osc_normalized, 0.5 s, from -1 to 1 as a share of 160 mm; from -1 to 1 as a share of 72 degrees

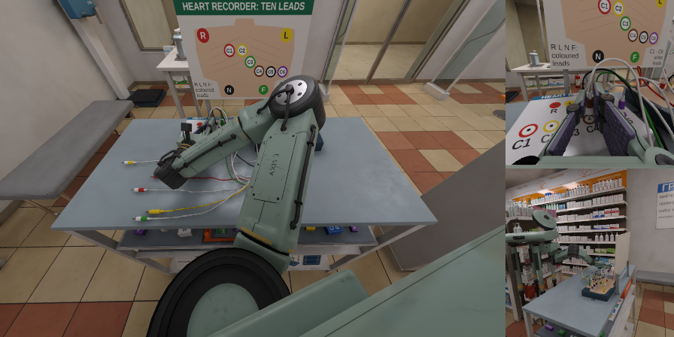R 778 -65 971, 82 -58 -3, -58 -82 2, 10. Base. Camera 228 -27 1344, 60 -23 -76, -36 -93 0

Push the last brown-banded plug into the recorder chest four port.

[-0.004, 0.000, -0.017, 0.007, 0.010, -0.001, 1.00, 0.000, 0.000, 0.000]
